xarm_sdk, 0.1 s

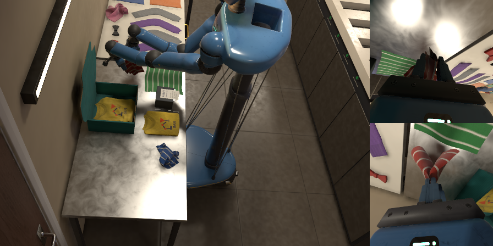R 576 -122 162, 7 -7 -99, -68 72 -10, 2. L 622 -86 103, -19 -35 -92, 67 -73 14, 30. Base. Camera 52 1448 1653, 4 -62 -79, -96 -23 13
right.set_servo_cartesian([575.8, -121.6, 161.8, -174.0, 0.2, -136.7])
right.set_gripper_position(19)
left.set_servo_cartesian([621.5, -85.8, 103.2, 171.4, 21.7, 39.7])
left.set_gripper_position(272)
base.move(0.0, 0.0, 0.0)

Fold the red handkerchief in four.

right.set_servo_cartesian([576.1, -121.7, 172.0, -174.1, 0.2, -136.8])
right.set_gripper_position(17)
left.set_servo_cartesian([621.4, -85.9, 113.6, 171.5, 21.8, 39.7])
